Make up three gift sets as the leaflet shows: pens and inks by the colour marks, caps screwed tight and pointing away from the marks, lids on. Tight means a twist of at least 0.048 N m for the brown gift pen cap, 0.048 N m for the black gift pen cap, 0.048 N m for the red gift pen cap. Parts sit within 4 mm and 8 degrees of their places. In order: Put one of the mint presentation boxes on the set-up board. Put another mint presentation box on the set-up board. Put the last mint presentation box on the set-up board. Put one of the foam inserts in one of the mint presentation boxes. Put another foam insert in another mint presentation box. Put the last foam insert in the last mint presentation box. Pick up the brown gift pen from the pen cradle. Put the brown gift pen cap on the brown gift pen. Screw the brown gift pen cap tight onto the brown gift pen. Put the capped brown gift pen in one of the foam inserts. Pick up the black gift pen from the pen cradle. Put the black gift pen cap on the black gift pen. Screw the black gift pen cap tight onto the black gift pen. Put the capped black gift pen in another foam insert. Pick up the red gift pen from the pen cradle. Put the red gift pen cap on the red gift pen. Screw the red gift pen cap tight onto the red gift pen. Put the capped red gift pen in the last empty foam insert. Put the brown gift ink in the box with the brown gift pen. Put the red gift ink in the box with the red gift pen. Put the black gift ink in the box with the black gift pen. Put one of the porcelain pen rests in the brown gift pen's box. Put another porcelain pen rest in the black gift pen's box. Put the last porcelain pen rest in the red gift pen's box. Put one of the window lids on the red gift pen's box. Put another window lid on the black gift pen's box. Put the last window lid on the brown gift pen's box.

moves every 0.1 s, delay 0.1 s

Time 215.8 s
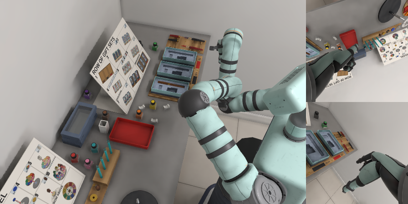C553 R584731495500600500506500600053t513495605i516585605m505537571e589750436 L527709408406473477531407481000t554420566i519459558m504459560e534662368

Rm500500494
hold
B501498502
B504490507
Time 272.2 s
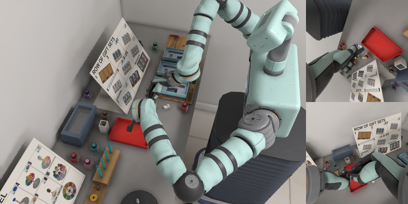C553 R501716416453567442456539581006t512529604i520547605m505547604e562647481 L484730413431546556431434471000t553419566i519460553m504460551e532697321

R501499501476534470500 L500492496515479520500i500499497
R500498501476534470500 L502492496515479519500i500499497m500499497
R500498501476533470500 L503491495516480520500i500499497m500499497
R500498501476533471500 L504491495516479520500i500499497m500498497
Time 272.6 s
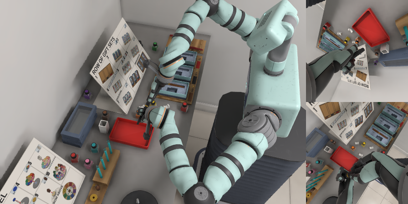C553 R501717416454567442531573560006t511529604i520547606m505548604e555659486 L482726410406509533471430435000t555419567i519461550m504461548e539706313

R500499500477534471500 L504492495516478520500i500499497m500498497
R500499500477534470500 L505493494516478520500m500498497
R501499500476534470500t505515494i497488495 L507493493515478520500m500498497
R501499500476534471500 L508493494515478520500
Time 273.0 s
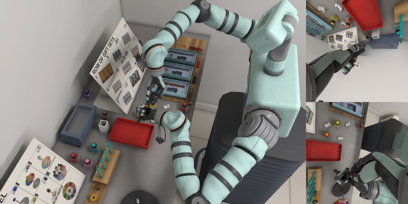C553 R501717416454568443580559506005t511530604i520548606m505548604e551671493 L482722406403478501512445418000t554419567i519462548m504462546e543731319

R500499501476534471500 L508495494516477520500
R500499501476534471500 L509496494516477520500
R501500500476534471500 L510497495515477520500
R501500500476535471500 L510498495515477520500
